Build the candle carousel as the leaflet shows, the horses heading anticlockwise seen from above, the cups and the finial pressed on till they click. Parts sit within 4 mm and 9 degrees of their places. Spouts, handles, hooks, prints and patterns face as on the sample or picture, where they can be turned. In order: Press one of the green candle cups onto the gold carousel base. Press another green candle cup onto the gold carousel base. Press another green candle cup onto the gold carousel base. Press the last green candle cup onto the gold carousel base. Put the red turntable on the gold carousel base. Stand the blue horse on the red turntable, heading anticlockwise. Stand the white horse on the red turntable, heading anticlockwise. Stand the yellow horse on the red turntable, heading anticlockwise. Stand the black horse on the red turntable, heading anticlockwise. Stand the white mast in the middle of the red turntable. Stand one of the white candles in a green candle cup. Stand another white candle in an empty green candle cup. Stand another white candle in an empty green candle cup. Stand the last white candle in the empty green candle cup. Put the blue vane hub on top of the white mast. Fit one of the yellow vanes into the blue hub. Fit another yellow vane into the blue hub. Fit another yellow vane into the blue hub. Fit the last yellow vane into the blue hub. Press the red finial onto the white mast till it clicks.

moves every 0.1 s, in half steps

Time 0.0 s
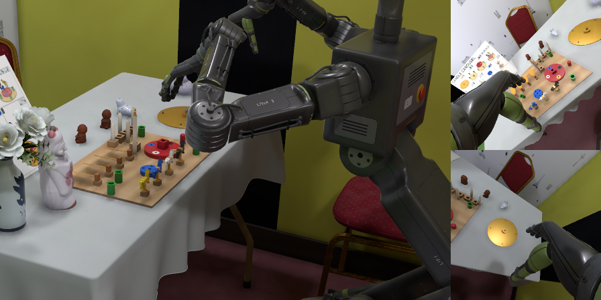C525 R517664791500600500415500553096t515488623i521606624m504606625r487607622l472604602e597655806 L485671691500600500584500446096t515512623i521394624m504394625r487393622l472396602e497654607

R503498499 L503498499
Rm500498500
Ri498500500m500481499r500489501l500498501
Ri496500500m500456485r500458494l502476507
R502498501i495500500m502446462r502437467l506446496
Rm502461457r503451448l507440468
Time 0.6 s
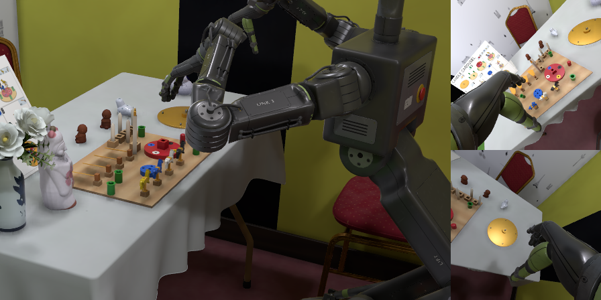C525 R517664791500600500415500553080t515488623i517606624m504560608r488560612l474575609e597655806 L485671691500600500584500446096t515512623i521394624m504394625r487393622l472396602e497654607

Ri498500500m502484471r502479458l505464455
Rl501490466
Rm500499494l500501485
Rm500500495r500500498
R503494499r500500498l500501497 L502494501
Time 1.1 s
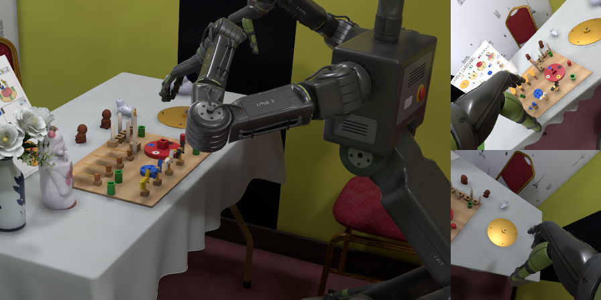C525 R517664791500600500415500553072t515488623i515605624m506544576r490539570l478539561e597655806 L485671691500600500584500446096t515512623i521394624m504394625r487393622l472396602e497654607

R503482499r500500498e500486500 L502482501e499486502
R503468499r500500498e500470500 L502468501e500470500
R502456501e500458500 L503456499e500458500
R502448501r500501499l501500500e498452499 L503448499e499454504
R502444501r500501499e496450499 L503444499e499452504
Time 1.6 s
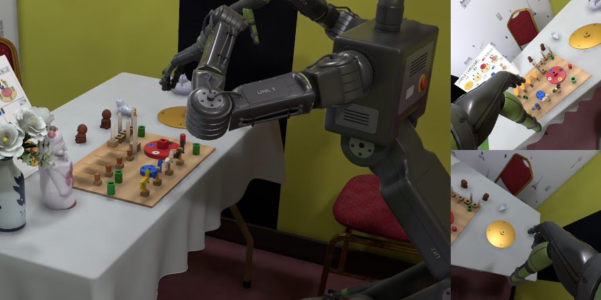C525 R516655791500600500415500553072t515488623i515606624m506544574r490539567l478539560e597647806 L485662691500600500584500446096t515512623i521394624m504394625r487393622l472396602e497645607

R503450499e498454499 L502450501e499454502
R503454499e500456500 L502454501e500456500
R503454499e500456500 L503454499e500456500
R503452499e500456500 L503454499e500456500
R503454499e500456500 L503454499e500456500
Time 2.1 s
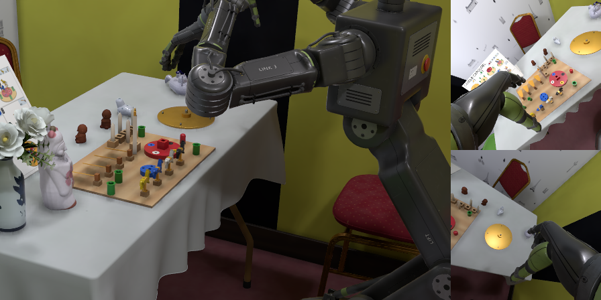C525 R516642791500600500415500553072t515488623i515606624m506544574r490540567l479539560e596634806 L485649691500600500584500446096t515512623i521394624m504394625r487393622l472396602e497633608

R503454499e500456500 L503456499e500456500
R502458501e500460500 L503458499e500460500
R502466501e502464501 L502464501e500464500
R503478499e504474499 L502476501e503472499
hold
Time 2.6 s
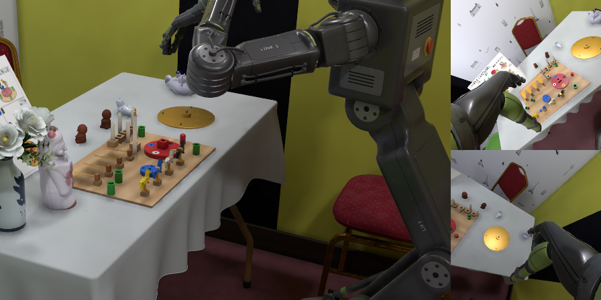C525 R516633791500600500415500553072t515488623i515606624m506544574r490540567l479539560e597624806 L484640691500600500584500446096t515512623i521394624m504394625r487393622l472396602e497623607

hold
hold
hold
hold
hold
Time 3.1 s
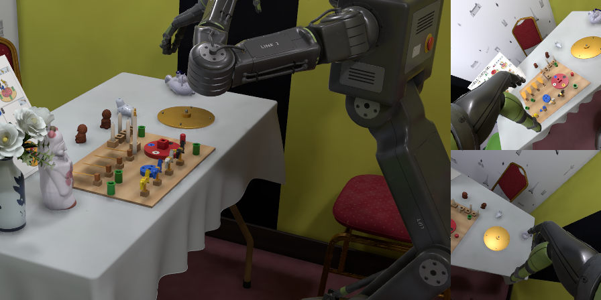C525 R516632791500600500415500553072t515488623i515606624m506544574r490540567l479539560e597624806 L485640691500600500584500446096t515512623i521394624m504394625r487393622l472396602e497622607

R501498498497500501500
R499502491495498502500
R497506484490496505500
R495508477485496507500e508506503
R493510470480496508500e509506503
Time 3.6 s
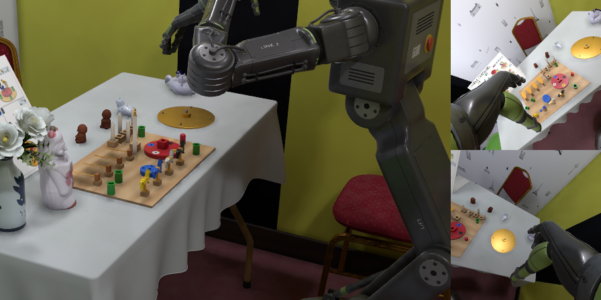C525 R515634787496599490414502551072t515488623i515606624m506544574r490540567l479539560e598625806 L484640691500600500584500446096t515512623i521394624m504394625r487393622l472396602e497623607

R492512461473496510500e513506505
R492512455466494512500e516512503
R493512447462494512500e520516505
R493508441456496512500e516520501
R497502435449498512500e524518504
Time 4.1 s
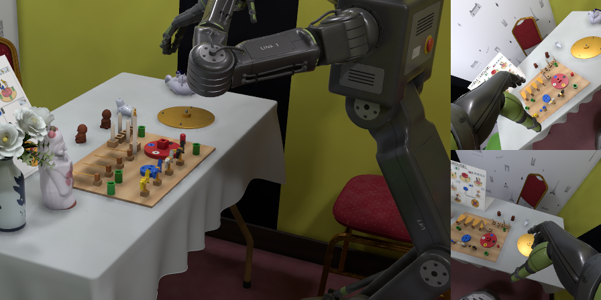C525 R512637771488589456411510545072t515488623i515606624m506544574r490540567l479539560e602629807 L485640691500600500584500446096t515512623i521394624m504394625r487393622l472396602e497623607

R500494432440500514500e528518503
R503488429435502512500e530520504
R506476432429504510500e529522501
R509464437422506507500e532524500
R509454448415510503500e534520501
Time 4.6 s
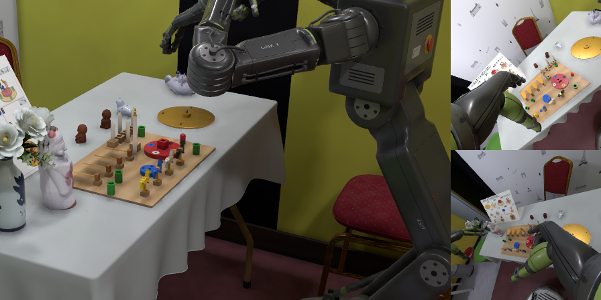C525 R513629752479543412411530535072t515488623i515606624m506544574r490540567l479539560e610634808 L485640691500600500584500446096t515512623i521394624m504394625r487393622l472396602e497623607

R510446463408512498500e536522500
R509438480405516495500e538520500
R508434503401520492500e540518499
R504438525396522488500e540516499
R500444551391526484500e541514497
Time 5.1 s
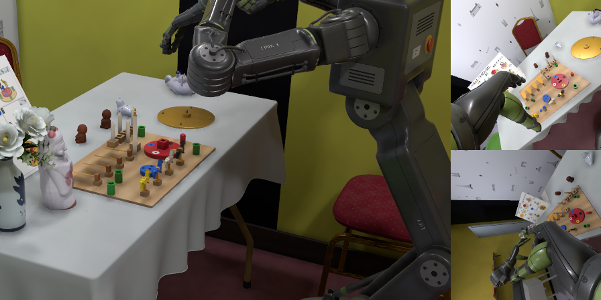C525 R513610752462459417420560507072t515488623i515606624m506544574r490540567l479539560e621639808 L485640691500600500584500446096t515512623i521394624m504394625r487393622l472396602e497623607

R497456571390526482500e537514496
R492460586388528483500
R487460595387528485500
R484454596385524490500 L503498499
R484450590385520497500
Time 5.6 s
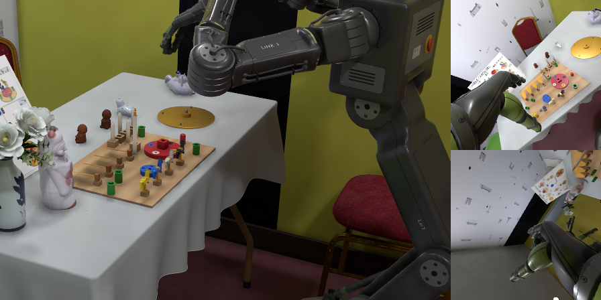C525 R509597780441419500426554459072t515488623i515606624m506544574r490540567l479539560e627641807 L485640691500600500584500446096t515512623i521394624m504394625r487393622l472396602e497623607

R483450581386516501500
R485458569387510504500e449508493
R485476556387508504500e444508491
R488492542389506503500e442502491
R488510528394504502500e446496492
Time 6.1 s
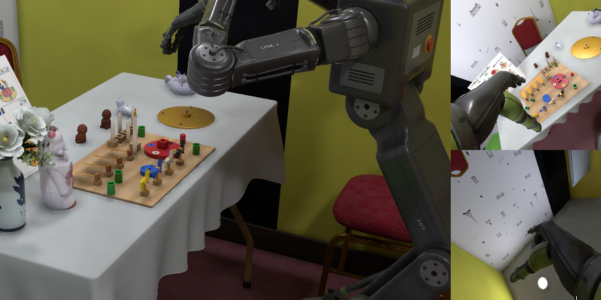C525 R504593799444463574422495438072t515488623i515606624m506544574r490540567l479539560e614643805 L485640691500600500584500446096t515512623i521394624m504394625r487393622l472396602e497623607

R491524514397504499500e446496490
R492540499401504492500e449496489
R491562490401506486500e448500485
R490584486407508477500e456502485
R491600482415506469500e465504486
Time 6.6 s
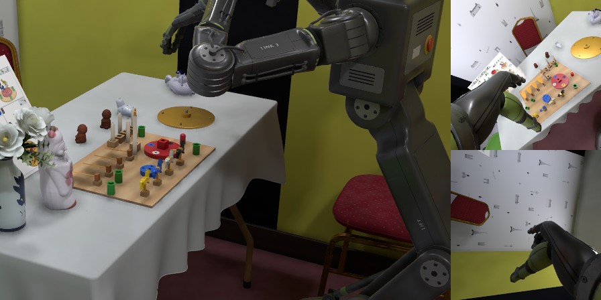C525 R501613798450543575415461466072t515488623i515606624m506544574r490540567l479539560e601642802 L485640691500600500584500446096t515512623i521394624m504394625r487393622l472396602e497623607

R496604482427504465500
R502604482436502464500
R508596477443500464500
R512584472448498466500
R515574469454498467500e492508491
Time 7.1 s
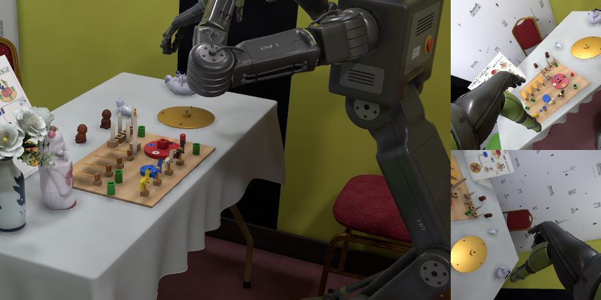C525 R503641790474589537404478484072t515488623i515606624m506544574r490540567l479539560e596646798 L485640691500600500584500446096t515512623i521394624m504394625r487393622l472396602e497623607

R517562470459498471500e494506494
R517550470462498474500e494508494
R516540472467498478500
R515530474472498482500
R516522478478498484500
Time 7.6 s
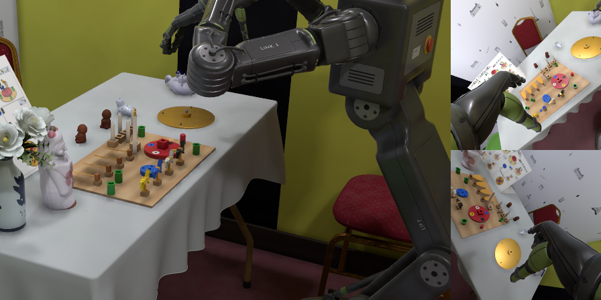C525 R507654781494599508401495486072t515488623i515606624m506544574r490540567l479539560e595648796 L485640691500600500584500446096t515512623i521394624m504394625r487393622l472396602e497623607

R514516484483500488500
R511510487488500492500
R507506492493498496500
hold
R503498499498500499500
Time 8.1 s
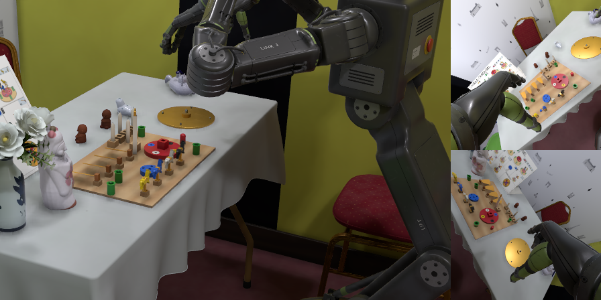C525 R509656778500600500401500485072t515488623i515606624m506544574r490540567l479539560e595649796 L485640691500600500584500446096t515512623i521394624m504394625r487393622l472396602e497623607

hold
R502498501
hold
hold
hold
R504496499
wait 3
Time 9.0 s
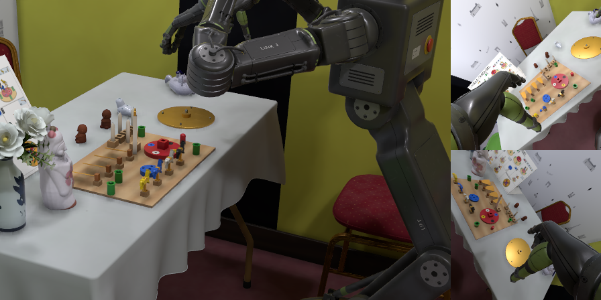C525 R509656778500600500401500485072t515488623i515606624m506544574r490540567l479539560e595649796 L485640691500600500584500446096t515512623i521394624m504394625r487393622l472396602e497623607

R502494501t500508502i500493502 L504498493
R501494498t500512502i500489502 L505498485501498498500
R499504496t500512501i500487501 L508498471499496496500
R498518493t500510500i500489500 L510498457498494495500
R495534490t500509499i500490499 L514498441498492493500
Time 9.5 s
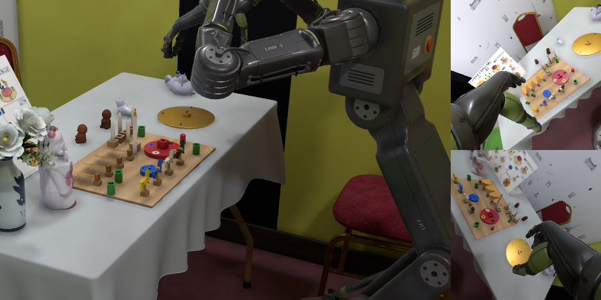C525 R509658778500600500401500485050t515502625i515590626m506544574r490540567l479539560e594650795 L486640685502600500586498448096t515512623i521394624m504394625r487393622l472396602e500622602

R495548484t500510500i500489500 L516498429497490490500
R496560480502500501500t500511500i500489500 L518500424497490490500
R497564478t500509500i500495500 L518500424498490489500
R496560482t500502500i500497500 L520502422496488488500
R495548490t500502500 L520502422496488488500
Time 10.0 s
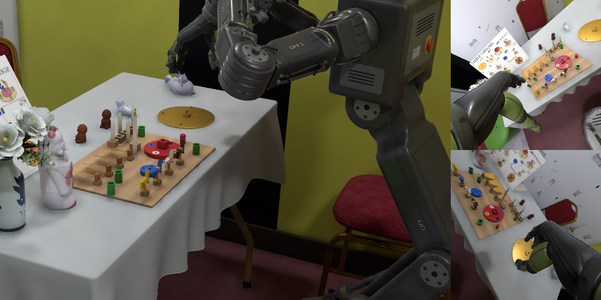C525 R506674772500600500401500485031t515515625i515577625m506544574r490540567l479539560e597657791 L491641662513599498590487458096t515512623i521394624m504394625r487393622l472396602e515615582

R498536495i500496500r500500499 L522504423496488486500
R499522497t501510498i501488498m500500498r500500497l500500498 L524504424496488486500
Rt500504499i500497499m500500499r500500499l500499500 L526508424496486486500
R502500501t499499500i499504500m500500501r500500501l500500501 L526508422496486486500e592458459
Rt499496501i499507501l500500501 L528510423494486485500
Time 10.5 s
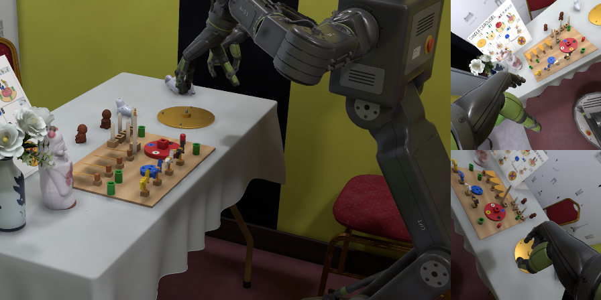C525 R506679771500600500401500485025t515519624i515574625m506544574r490540566l479539560e598660790 L497643641526596497592474470096t515512623i521394624m504394625r487393622l472396602e539601568

Rm500500501 L530512426494484485500
L531516428494484485500
L535518429495484484500
L538520433496482482500
L539524435494482481500
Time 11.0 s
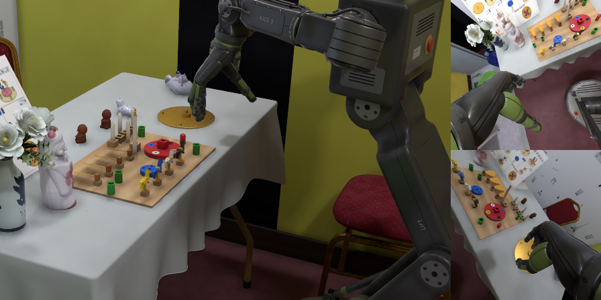C525 R506679772500600500401500485028t515517625i515576625m506544574r490540566l479539560e598660790 L507649622542591498590458486096t515512623i521394624m504394625r487393622l472396602e560594564

L541528440494482481500
L543528447494482481500
L539526458495484484500e535490501
L533522471496486488500e525494502
L523516482496490492500e514494503
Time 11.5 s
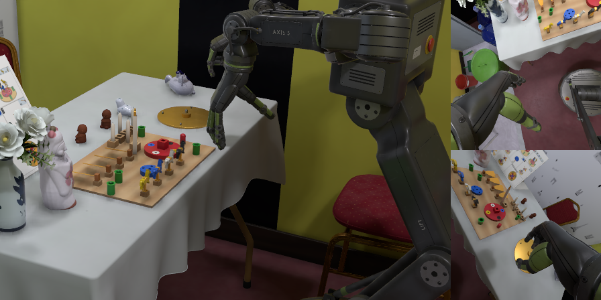C525 R506679771500600500401500485028t515517625i515576625m506544574r490540566l479539560e598659790 L517656611555584502584445501096t515512623i521394624m504394625r487393622l472396602e572590564

L514510490496494494500e504496501
L508504496
hold
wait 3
L503496503
hold
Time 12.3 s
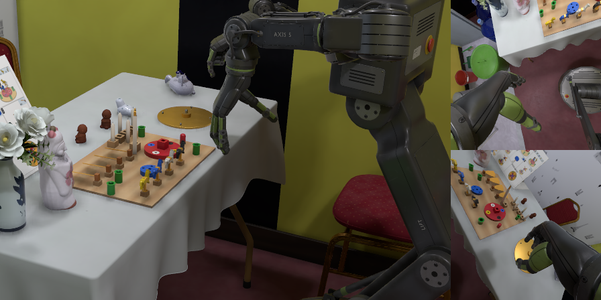C525 R506679771500600500401500485028t515517625i515576625m506544574r490540566l479539560e598660790 L518657610556583502583444503096t515512623i521394624m504394625r487393622l472396602e572589565

L504496501
hold
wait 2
B501500503
B503499510
B507499521
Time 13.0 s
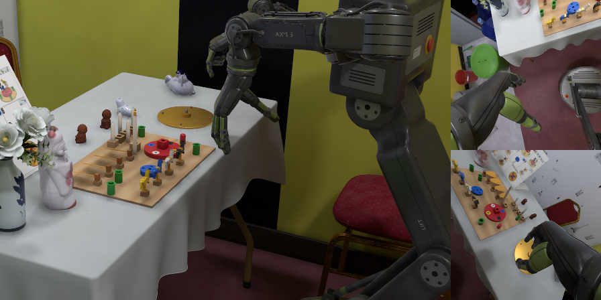C525 R504679770500600500401500484028t515517625i515576625m506544574r490540566l479539560e596660790 L519657609556583503583444504096t515512623i521394624m504394625r487393622l472396602e574589565

B511498533
B514497544
R499502504 B517497553
B520497561
B522497568
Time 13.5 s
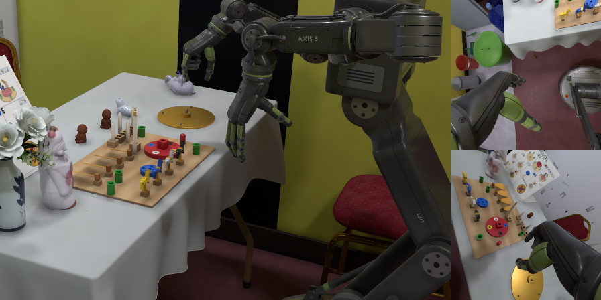C525 R485679757500600500405500468028t515517625i515576625m506544574r490540566l479539560e572660792 L527656600555583512581444518096t515512623i521394624m504394625r487393622l472396602e588589566

B523496572
B525496576
B525496578
B526496580
B525496578
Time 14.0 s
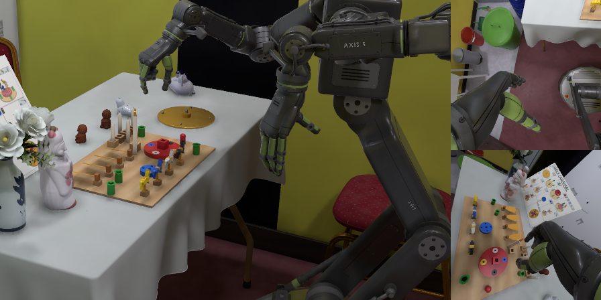C525 R457679728500600500418500442028t515517625i515576625m506544574r490540566l479539560e531660786 L542657589549583527572444540096t515512623i521394624m504394625r487393622l472396602e611589574

B524497575
B522497569
B520497563
B518497555
B515497546
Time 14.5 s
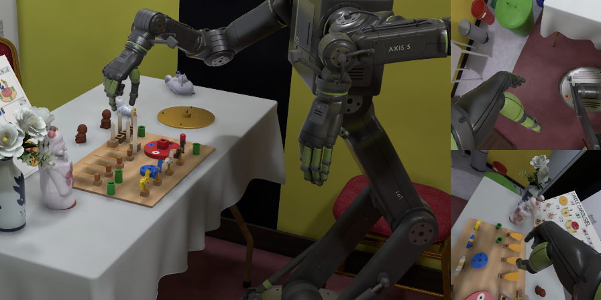C525 R441679696500600500436500424028t515517625i515576625m506544574r490540566l479539560e498660771 L558657583541583539560444557096t515512623i521394624m504394625r487393622l472396602e628589585

B512498536
B508498526
B504499514
hold
hold
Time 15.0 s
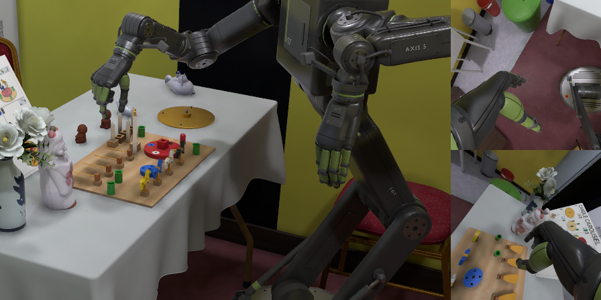C525 R437679685500600500442500418028t515517625i515576625m506544574r490540566l479539560e488660764 L563657582538583542555444562096t515512623i521394624m504394625r487393622l472396602e634589590

hold
hold
hold
R500508500
R503520499
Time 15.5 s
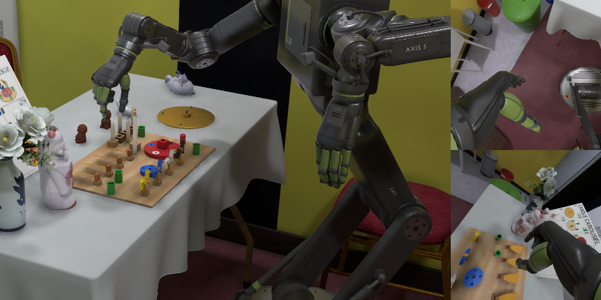C525 R438679685500600500442500419028t515517625i515576625m506544574r490540566l479539560e489660764 L563657582538583542555444562096t515512623i521394624m504394625r487393622l472396602e633589590

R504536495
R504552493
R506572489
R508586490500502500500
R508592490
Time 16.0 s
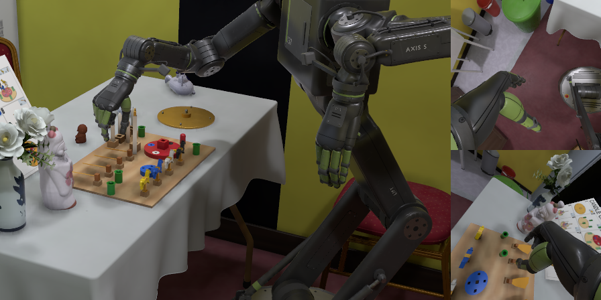C525 R439696682500600500441500419028t515517625i515576625m506544574r490540566l479539560e494666763 L563657582538583542555444562096t515512623i521394624m504394625r487393622l472396602e633589590

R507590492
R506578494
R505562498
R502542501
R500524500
